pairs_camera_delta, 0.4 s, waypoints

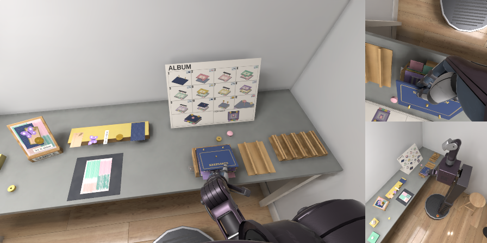R 155 172 661, 37 -56 74, -9 78 63, 1, tips 13 31 105, 20 43 106, 6 45 105, -9 36 47, -18 35 43. Base. Camera 1576, 0 -59 -81

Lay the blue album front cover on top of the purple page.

position x=+2 y=+12 z=-10 rotation rx=+0.0 ry=-0.1 rz=-0.2 grip=+12 thumb thumb_x=+0 thumb_y=-5 thumb_z=-1 index index_x=+0 index_y=+10 index_z=-1 middle middle_x=-1 middle_y=+6 middle_z=-1 ring ring_x=+0 ring_y=-2 ring_z=+5 little little_x=+0 little_y=-2 little_z=+4 | base forward=+0 left=+0 turn_left=+0.0
